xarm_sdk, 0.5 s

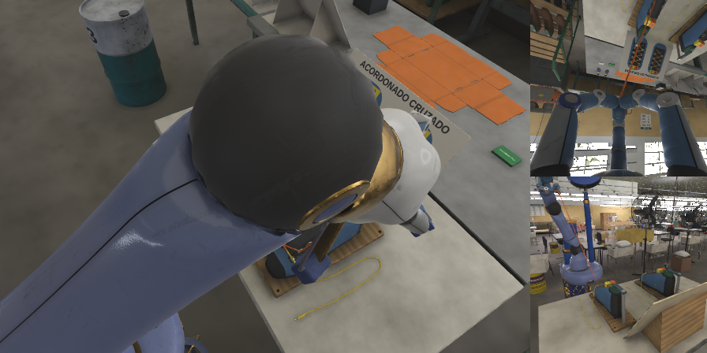R 504 -155 572, 67 16 -73, 7 96 28, 1, tips 0 -9 132, 8 5 132, -6 3 131. Base. Camera 279 -277 856, 31 53 -79, 86 -50 0
arm.set_servo_cartesian([504.1, -154.9, 572.0, 158.8, 38.9, 162.0])
arm.set_gripper_position(6)
arm.move_thumb(0.0, -9.1, 132.5)
arm.move_index(8.4, 5.2, 131.7)
arm.move_middle(-5.6, 3.5, 131.1)
base.move(0.0, 0.0, 0.0)

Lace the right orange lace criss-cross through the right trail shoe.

arm.set_servo_cartesian([544.1, -150.4, 489.5, 165.2, 32.2, 166.8])
arm.set_gripper_position(0)
arm.move_thumb(0.0, -8.0, 131.4)
arm.move_index(7.4, 4.1, 131.1)
arm.move_middle(-3.6, 2.5, 131.1)
